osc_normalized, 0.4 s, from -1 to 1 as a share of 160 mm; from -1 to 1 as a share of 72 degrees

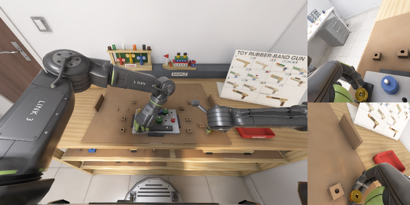R 361 -285 27, -1 0 -100, 56 -83 0, 21, tips 15 28 124, 23 64 125, 6 64 125, -10 43 56, -22 42 51. L 369 46 53, 2 2 -100, 69 -72 -1, 32, tips 15 -23 124, 24 -70 125, 6 -70 125, -10 -40 66, -21 -39 59. Base. Head 0 46. Camera 103 -2 492, 69 0 -72, 0 -100 0

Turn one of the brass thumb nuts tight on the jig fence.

[0.000, 0.000, 0.000, 0.000, 0.000, 0.000, 0.88, 0.000, 0.000, 0.000, 0.000, 0.000, 0.000, 0.000, 0.000, 0.000, 0.000, 0.000, 0.000, 0.000, 0.000, 0.000, -0.009, -0.005, -0.005, -0.008, -0.012, 0.626, 0.32, 0.000, 0.000, 0.000, 0.000, 0.000, 0.000, 0.000, 0.000, 0.000, 0.000, 0.000, 0.000, 0.000, 0.000, 0.000, 0.000, 0.000, 0.000, 0.000, 0.000]
